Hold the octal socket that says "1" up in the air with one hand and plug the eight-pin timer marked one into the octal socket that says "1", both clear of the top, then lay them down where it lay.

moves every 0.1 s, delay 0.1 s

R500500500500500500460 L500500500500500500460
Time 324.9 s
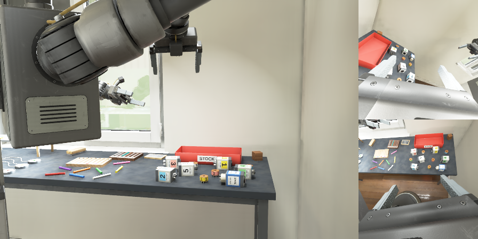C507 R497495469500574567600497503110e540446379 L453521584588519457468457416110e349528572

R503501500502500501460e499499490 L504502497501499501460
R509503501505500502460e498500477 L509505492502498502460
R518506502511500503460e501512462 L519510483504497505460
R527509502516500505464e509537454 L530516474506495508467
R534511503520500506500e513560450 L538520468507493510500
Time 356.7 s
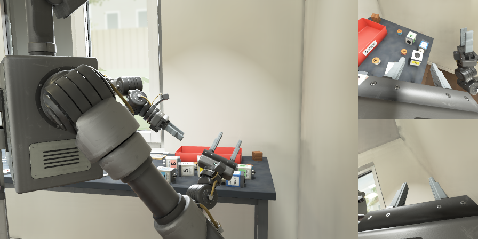C507 R541548490548429552588537470055e509587393 L502554530579561497496500400067e412508585

hold
hold
hold
hold
hold
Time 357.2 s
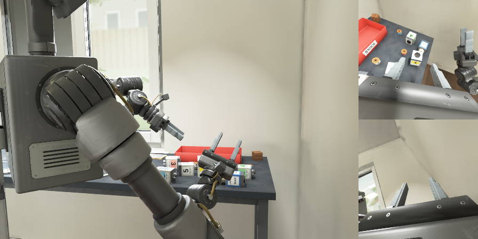C507 R541548490548429552588537470055e509587393 L502554530579561497496500400067e412508585

done
